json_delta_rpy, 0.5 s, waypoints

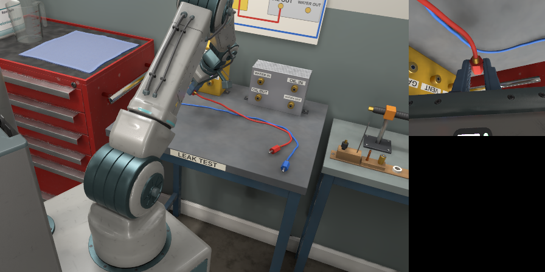R 582 367 84, -3 53 -85, -100 -6 0, 19. Base. Camera -205 -432 654, 61 56 -56, 71 -71 5

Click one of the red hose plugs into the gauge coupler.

{"arm": {"position": {"x": 43.2, "y": 13.0, "z": -16.1}, "rotation": {"roll": 0.0, "pitch": 0.3, "yaw": -35.5}, "grip": 0.00}, "base": {"forward": -0.3, "left": 0.0, "turn_left": 0.0}}
